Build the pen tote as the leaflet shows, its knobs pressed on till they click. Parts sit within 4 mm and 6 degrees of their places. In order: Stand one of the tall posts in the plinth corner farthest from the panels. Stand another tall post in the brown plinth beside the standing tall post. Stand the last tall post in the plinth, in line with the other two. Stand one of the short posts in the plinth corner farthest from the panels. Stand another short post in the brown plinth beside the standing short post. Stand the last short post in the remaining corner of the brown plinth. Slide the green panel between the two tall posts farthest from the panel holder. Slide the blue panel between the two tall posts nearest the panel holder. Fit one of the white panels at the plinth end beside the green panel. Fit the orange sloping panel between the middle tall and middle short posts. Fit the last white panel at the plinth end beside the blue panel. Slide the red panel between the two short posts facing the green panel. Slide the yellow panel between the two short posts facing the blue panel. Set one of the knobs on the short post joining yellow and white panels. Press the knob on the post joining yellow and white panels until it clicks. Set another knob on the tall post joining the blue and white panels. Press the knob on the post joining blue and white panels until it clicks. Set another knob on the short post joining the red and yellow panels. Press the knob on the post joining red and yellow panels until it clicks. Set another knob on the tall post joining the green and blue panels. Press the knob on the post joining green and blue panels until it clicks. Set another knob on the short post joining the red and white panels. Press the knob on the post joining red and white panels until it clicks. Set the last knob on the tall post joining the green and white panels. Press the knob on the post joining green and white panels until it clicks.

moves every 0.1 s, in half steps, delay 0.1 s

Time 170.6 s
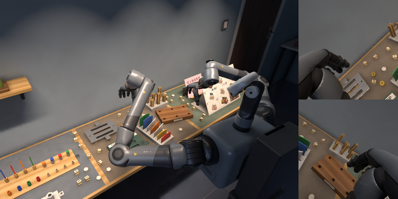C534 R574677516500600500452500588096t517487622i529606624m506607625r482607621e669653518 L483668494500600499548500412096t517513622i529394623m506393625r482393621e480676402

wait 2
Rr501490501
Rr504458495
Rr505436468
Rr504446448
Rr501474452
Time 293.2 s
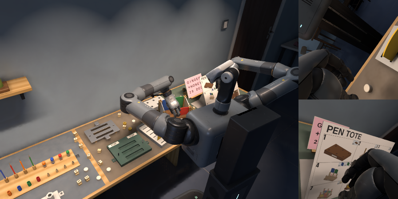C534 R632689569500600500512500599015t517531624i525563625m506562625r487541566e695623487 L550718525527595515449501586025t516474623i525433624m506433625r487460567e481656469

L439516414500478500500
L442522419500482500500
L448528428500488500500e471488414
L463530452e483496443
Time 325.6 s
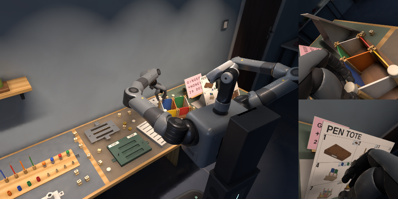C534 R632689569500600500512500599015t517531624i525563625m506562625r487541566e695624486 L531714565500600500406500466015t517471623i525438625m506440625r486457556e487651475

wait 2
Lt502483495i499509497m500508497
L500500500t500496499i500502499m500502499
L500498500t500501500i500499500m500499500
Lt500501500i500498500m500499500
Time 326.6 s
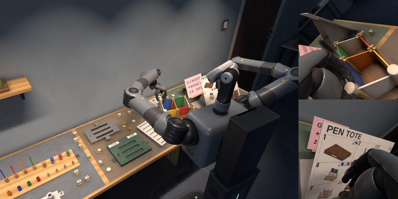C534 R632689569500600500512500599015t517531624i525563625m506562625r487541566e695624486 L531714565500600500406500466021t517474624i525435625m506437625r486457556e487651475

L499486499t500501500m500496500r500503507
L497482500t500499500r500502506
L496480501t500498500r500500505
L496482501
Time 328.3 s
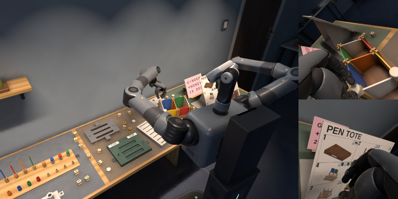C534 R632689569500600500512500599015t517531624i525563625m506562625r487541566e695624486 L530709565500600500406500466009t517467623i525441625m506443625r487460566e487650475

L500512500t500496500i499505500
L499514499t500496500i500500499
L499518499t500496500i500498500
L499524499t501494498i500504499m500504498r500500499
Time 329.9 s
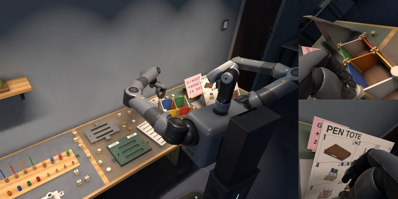C534 R632689569500600500512500599015t517531624i525563625m506562625r487541566e695624486 L530710566501600501406501466000t517461623i524447625m506452623r487459563e487650475

L499478501t500495499i500503499
Lt500494498
Lt500493498i500504498m500502499r500500499
Lt501493498
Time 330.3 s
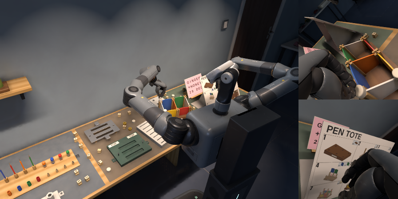C534 R632689569500600500512500599015t517531624i525563625m506562625r487541566e695624486 L530707566501600501406501466000t517460623i524448624m506451623r487459563e487649475

L499498499t501493498r500500499
L494494489t501499499i500498500m500496500r500501500
L486490474t500513501i501485502m500483502r500501503e480484477
L470492450500498500500t500523501i502480501m500475501r500501505
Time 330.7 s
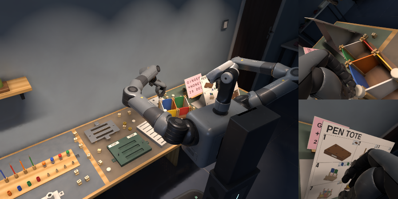C534 R632689570500600500512500599015t517531624i525563625m506562625r487541566e695624486 L529707565501600501406501466000t517459622i524447624m506450623r487459562e486648474

L456498428t499523501i502478500m500476501
L447508412499498499500
L445514408499498499500e448490414
L447520409499496499500e458486415
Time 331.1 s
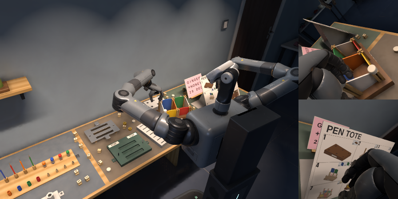C534 R632689569500600500512500599015t517531624i525563625m506562625r487541566e695624486 L520707549501600502407501465042t517482623i526424625m506424625r487460567e476646461

L448522411
L447522409497498500500
L447522409497496500500
L445522411
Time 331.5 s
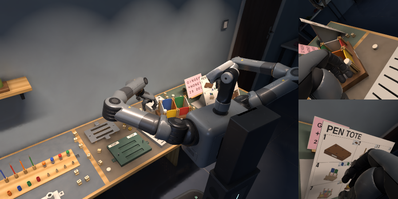C534 R632689569500600500512500599015t517531624i525563625m506562625r487541566e695624486 L509711529501600501407501462044t516484623i526423624m506423625r487460567e468644441

L445520411499498501500
L447520412499498501500e497490412
L448522411497496500500e505486417
L447522412
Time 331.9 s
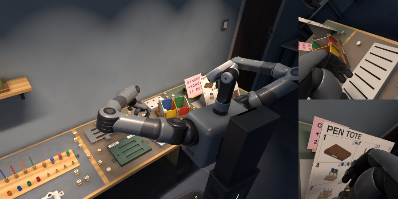C534 R632689569500600500512500599015t517531624i525563625m506562625r487541566e695624486 L497716510500600501408501460044t516484623i526423624m506423625r487460567e466643421

L445522411499496499500
L445520411500496500500
L447520409499498501500
L447520409499498501500
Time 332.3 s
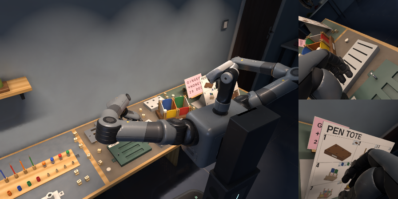C534 R632689569500600500512500599015t517531624i525563625m506562625r487541566e695624486 L486720491501600501410501457044t516484623i526423624m506423625r487460567e469641404

L448522414497496500500
L447522412497496500500
L445522411
L447520409500498500500
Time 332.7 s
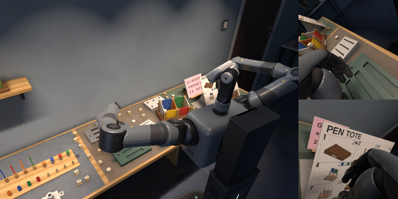C534 R632689569500600500512500599015t517531624i525563625m506562625r487541566e695624486 L474725471500600500411500455044t516484623i526423624m506423625r487460567e475638391

L447520409499496501500
L447522412497496500500
L447526412497496500500
L449532418
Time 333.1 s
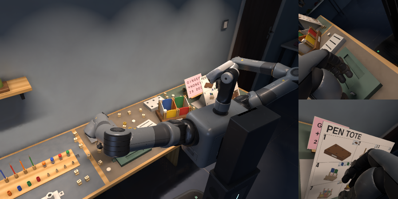C534 R632689569500600500512500599015t517531624i525563625m506562625r487541566e695624486 L463729452500600500412500453044t516484623i526423624m506423625r487460567e480635383

L455536426
L470534450
L485530473
L494520489
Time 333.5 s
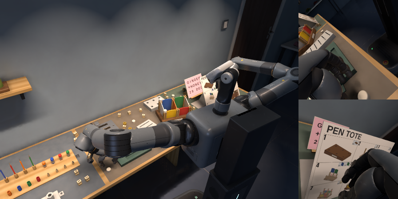C534 R632689569500600500512500599015t517531624i525563625m506562625r487541566e695624486 L455737438500600500412500452044t516484623i526423624m506423625r487460567e481635382

hold
L500500500500498500500
hold
hold
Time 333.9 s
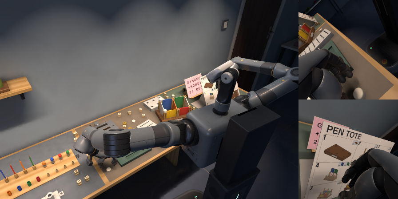C534 R632689569500600500512500599015t517531624i525563625m506562625r487541566e695624486 L455738438500600500412500452044t516484623i526423624m506423625r487460567e480636383

L500510500t500497500i500502500m500503500
L501520501t500495500i500505500m500505500
L501530501m500505500
L501536499t500496500i500504500m500505500
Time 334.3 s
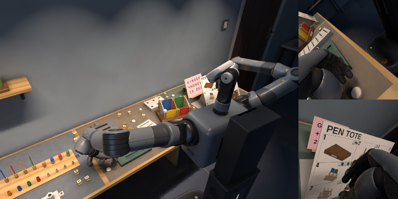C534 R632689569500600500512500599015t517531624i525563625m506562625r487541566e695624486 L455741438500600500412500452038t516481623i526426624m506426625r487460567e480637383

L501534499t500496500i500504500m500505500
L500524500i500504500m500505500
L500512500t500497500i500504500m500505500
Lt500497500i500504500m500505500
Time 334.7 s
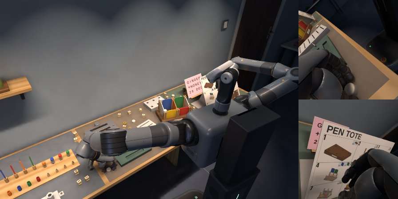C534 R632689569500600500512500599015t517531624i525563625m506562625r487541566e695624486 L455747438501600500412500452029t516477623i526431624m506432625r487460567e477639386

Lt500496500i500504500m500505500
Li500504500m500505500
Lt501495500i500504500m500505500
Li500504500m500505500
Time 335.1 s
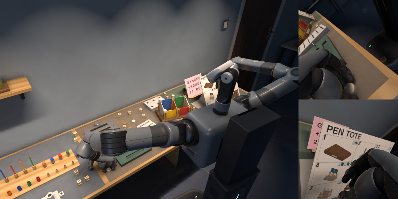C534 R632689569500600500512500599015t517531624i525563625m506562625r487541566e695624486 L455747438500600500412500452022t516475624i525435624m506438625r487460567e477639386

Lt501500500i500504500m500501500
Li500505500
Lt500493498i500502499m500504498
Lt501482496i500505498m500508497r500500497
L500500500t502473491i499509496m500512494
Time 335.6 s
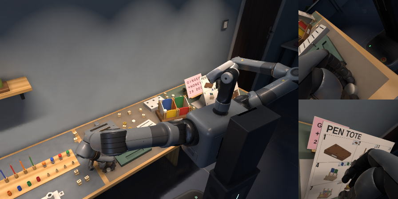C534 R632689569500600500512500599015t517531624i525563625m506562625r487541566e695624486 L455747438500600500412500452019t517475624i525439625m506439625r487460567e477639386

L500488500t502475492m500511495r500500497
L501470501t502475492i499511496m500512494r500500497
L511450511t502476492i499512496m500513494r500500497
L525438526r500500497e526488469
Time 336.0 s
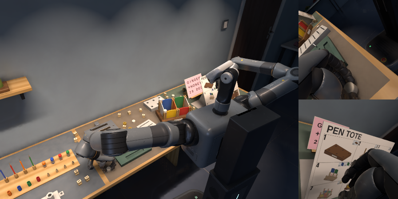C534 R632689569500600500512500599015t517531624i525563625m506562625r487541566e695624486 L455745438500600500412500452015t517471623i525438624m506440625r487460563e478638385

L545442548500502500500r500500497e520490477
L562456565e510494490
L573472574500504500500r500499497
L573478579
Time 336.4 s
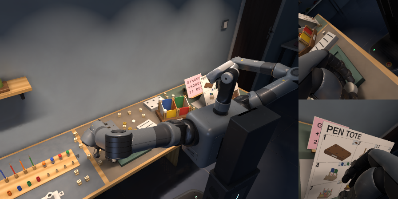C534 R632689569500600500512500599015t517531624i525563625m506562625r487541566e695624486 L464733447500600499412500452015t517471623i525438624m506440625r487460560e482635381

L575484578501504499500
L576484579r500499499
L575486578500504500500
L575486578
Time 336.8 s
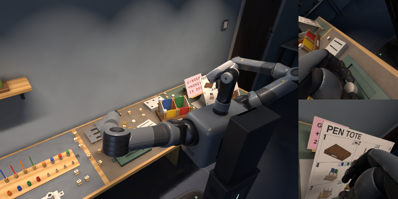C534 R632689569500600500512500599015t517531624i525563625m506562625r487541566e695624486 L480729464500600500411500455015t517471623i525438624m506440625r487459558e479636385

L575486578501502499500
L575486578501504499500
L575486578
L575484578501504499500
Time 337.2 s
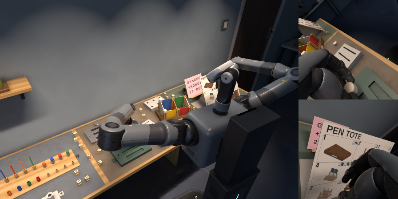C534 R632689569500600500512500599015t517531624i525563625m506562625r487541566e695624486 L496726481500600499410499457015t517471623i525438624m506440625r487458557e472640395

L575484578e476512581
L575486578503502500500
L576486579503504500500
L573486577
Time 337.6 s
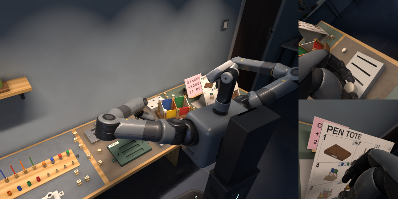C534 R632689569500600500512500599015t517531624i525563625m506562625r487541566e695624486 L512723498500600499409500459015t517471623i525438624m506440625r487458557e467643412

L573486579500502500500
L573486579500504500500e507508600
L575486578e517504602
L575486578503502500500e524504598
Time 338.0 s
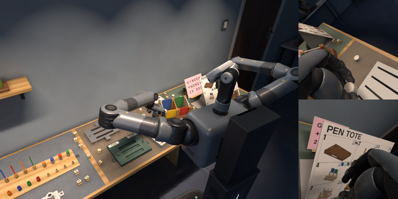C534 R632689569500600500512500599015t517531624i525563625m506562625r487541566e695624486 L528720515500600499408500462015t517471623i525438624m506440625r487458557e466646433

L575484578503504500500e532506598
L575486578e538504592
L575486578501502499500e545504588
L575488578501504499500
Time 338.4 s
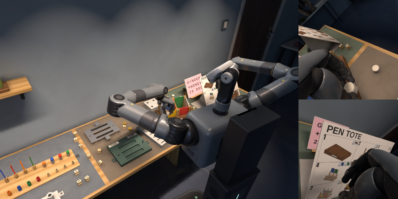C534 R632689569500600500512500599015t517531624i525563625m506562625r487541566e695624486 L544717532500600499407499464015t517471623i525438624m506440625r487458557e473647455

L569496575
L562506568
L545516548
L525520528503500500500e525508526
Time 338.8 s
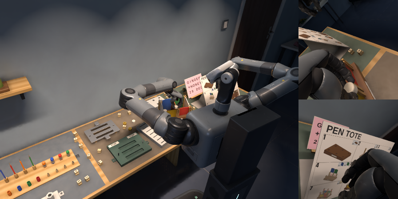C534 R632689569500600500512500599015t517531624i525563625m506562625r487541566e695624486 L559716548500600499406500466015t517471623i525438624m506440625r487458557e484650472

L507516510
hold
hold
hold
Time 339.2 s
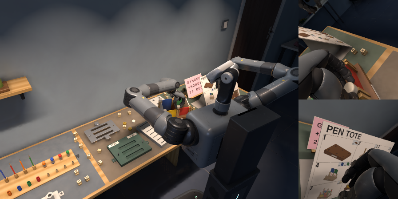C534 R632689569500600500512500599015t517531624i525563625m506562625r487541566e695624486 L562719552500600500406500466015t517471623i525438624m506440625r487458557e488651476

L499500501
L500504503
L500508503499500499500
L499512501
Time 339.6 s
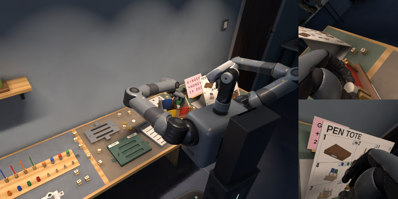C534 R632689569500600500512500599015t517531624i525563625m506562625r487541566e695624486 L562720552500600500406500466015t517471623i525438624m506440625r487458557e488651476

L499512501
L499512501
L500510500
L500508500
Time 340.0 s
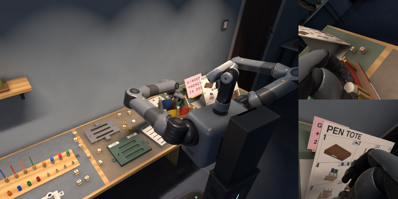C534 R632689569500600500512500599015t517531624i525563625m506562625r487541566e695624486 L562722552501600499406500466015t517471623i525438624m506440625r487458557e488653476

hold
hold
Lt501480494i499510497m500510496r500499499
L500500500t500492498i500504499m500504498r500499500
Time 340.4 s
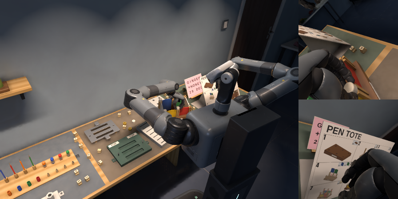C534 R632689569500600500512500599015t517531624i525563625m506562625r487541566e695624486 L562723552501600500406500466015t517471623i525438624m506440625r487458557e488654476

L500498500t500501500i500499500m500499500r500501500
Lt500501500i500499500m500499500r500501501
L500498500t500501500i500498500m500498500
L500496500t500502500i500498500m500498500
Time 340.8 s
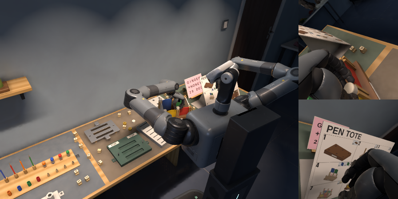C534 R632689569500600500512500599015t517531624i525563625m506562625r487541566e695624486 L562723552501600499406500466019t517473624i525437624m506438625r487458557e488654476

L499494499t500503500i500496500m500497500
L499490499t500503500
L499486501t500501500i500498500m500496500r500500502
L499482501t500499500i500499500r500501505
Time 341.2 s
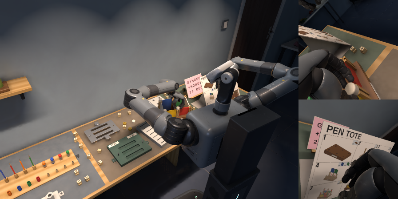C534 R632689569500600500512500599015t517531624i525563625m506562625r487541566e695624486 L562722552501600500406501466025t517475624i525433624m506436625r487458557e488653476

L496480501r500501505
L494480500r500501506
Lr500500505
L500496500
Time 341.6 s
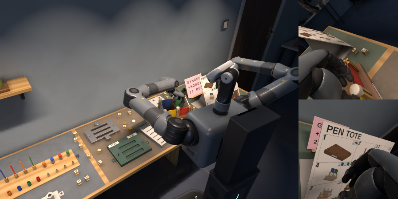C534 R632689569500600500512500599015t517531624i525563625m506562625r487541566e695624486 L561718552501600499406500466026t517475624i525433625m506433625r487459563e488652476

Lr500500502
hold
Lt500497500i500502500m500504499
Lt500495500i500504500m500506499
